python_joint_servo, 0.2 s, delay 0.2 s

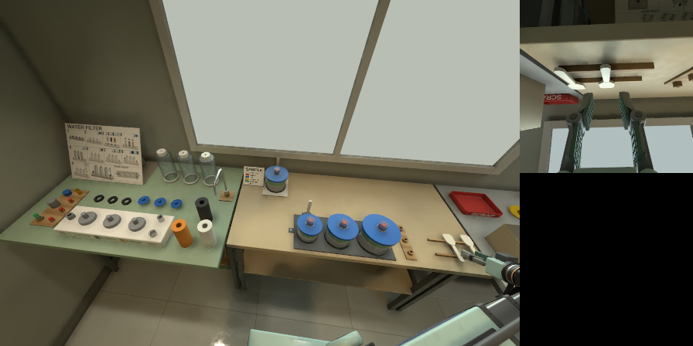R joints 64 83 77 77 48 -66 -78, 486 -550 71, 75 0 -66, 0 100 0, 36. Torso joints 605. Base. Camera 38 181 801, 73 9 -67, 13 -99 0
arm.servo_j([1.123, 1.448, 0.077, 0.077, 0.838, -1.154, -1.365])
arm.gripper.move(0.036)
torso.move(0.605)
base.move(0.000, 0.000, 0.000)

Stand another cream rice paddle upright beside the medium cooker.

arm.servo_j([1.191, 1.261, 0.080, 0.080, 1.379, -1.130, -1.786])
